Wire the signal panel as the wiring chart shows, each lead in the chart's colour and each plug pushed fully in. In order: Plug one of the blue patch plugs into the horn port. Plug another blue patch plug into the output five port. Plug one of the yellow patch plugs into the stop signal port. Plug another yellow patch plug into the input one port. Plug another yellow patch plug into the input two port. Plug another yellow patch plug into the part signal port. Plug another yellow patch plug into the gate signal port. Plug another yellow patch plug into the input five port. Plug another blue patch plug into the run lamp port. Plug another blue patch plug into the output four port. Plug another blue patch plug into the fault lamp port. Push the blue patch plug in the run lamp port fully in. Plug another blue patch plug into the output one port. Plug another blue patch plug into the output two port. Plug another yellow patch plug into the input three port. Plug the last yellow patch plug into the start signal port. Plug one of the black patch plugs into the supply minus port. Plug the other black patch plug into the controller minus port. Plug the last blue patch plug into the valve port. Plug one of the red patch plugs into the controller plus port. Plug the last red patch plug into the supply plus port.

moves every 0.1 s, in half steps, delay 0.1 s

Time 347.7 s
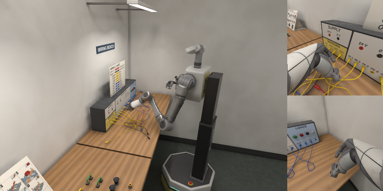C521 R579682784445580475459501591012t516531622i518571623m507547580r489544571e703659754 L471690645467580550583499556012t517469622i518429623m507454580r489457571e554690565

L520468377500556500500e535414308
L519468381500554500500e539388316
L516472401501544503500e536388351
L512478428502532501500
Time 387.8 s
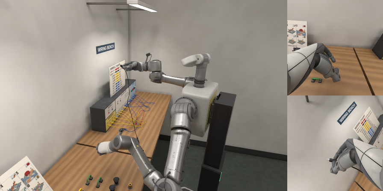C521 R463565557409515460461505592000t518539622i519562624m507548568r489547561e532601627 L443682483496580560600500507012t517469622i518429623m507454580r489457571e529662390

hold
hold
hold
hold
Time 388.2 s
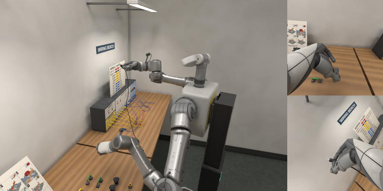C521 R463565558409515460461505592000t518539622i519562624m507548568r489547561e532601627 L443682483496580560600500507012t517469622i518429623m507454580r489457571e529662390

hold
hold
R510502525
R516506555499500497500
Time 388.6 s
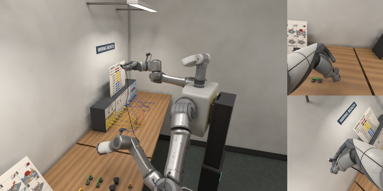C521 R464566561409515460461505592000t518539622i519562624m507548568r489547561e533602628 L443682483496580560600500507012t517469622i518429623m507454580r489457571e529662390

R521508580e553526558
R526512595498500499500e570530569
R527520604496500499500e572562559
R528532607499500497500e577578550
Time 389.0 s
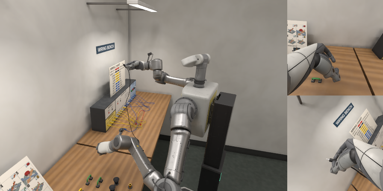C521 R468569579410516460460507592000t518539622i519562624m507548568r489547561e547611642 L443682483496580560600500507012t517469622i518429623m507454580r489457571e529662390

R524552601500502496500t500506498i501494497e588574550
R523568592500502496500t500505498i501495497e598568547
R523580581500500494500t500505498e600568540
R521586574500500494500t500505498e600566529
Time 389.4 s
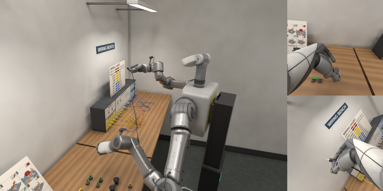C521 R473583600410519460461509592000t518540622i519562624m507548568r489547561e568626652 L443682483496580560600500507012t517469622i518429623m507454580r489457571e529662390

R517592568500500494500t500505498e597562519
R517596564501500492500t500506498e592558511
R510600559502500488500t500505499i501495498e585546508
R504602553503498486500t500506498i501494497e573534504
